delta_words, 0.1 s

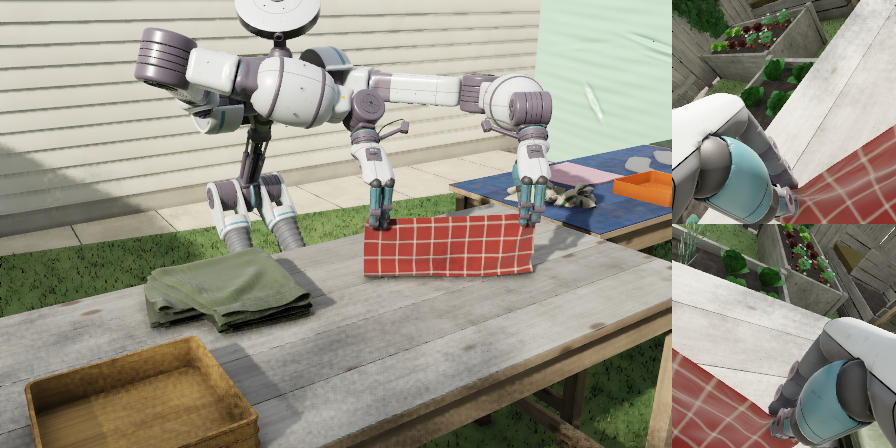R 89 434 1264, -1 100 -1, 9 -1 -100, 0, tips 19 49 155, 30 64 155, 6 63 156. L 417 436 1272, 0 100 0, 3 0 100, 0, tips 20 -47 154, 29 -65 155, 7 -62 155. Base. Camera 1383, -1 33 94, 100 2 0

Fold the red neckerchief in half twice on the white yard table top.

R down 7 near 14t506536485i499480490m501487494 L down 7 near 14 tipaway 0t505465485i500521490m499512494 B500500500
